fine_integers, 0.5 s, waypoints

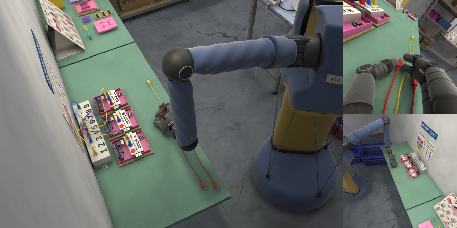R 138 -843 23, -76 -51 -40, -64 64 43, 11, tips 0 -17 175, 15 18 177, -15 16 177. Base. Camera 1211 -521 1375, -61 -15 -78, -14 99 -8
13814,-84252,2279,10105,-17083,667,1148,0,-1683,17495,1517,1820,17693,-1517,1611,17675,0,0,0

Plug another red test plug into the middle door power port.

13814,-84252,2079,10116,-17098,677,1576,0,-1965,17596,1517,1862,17807,-1517,1931,17771,-2,-4,2
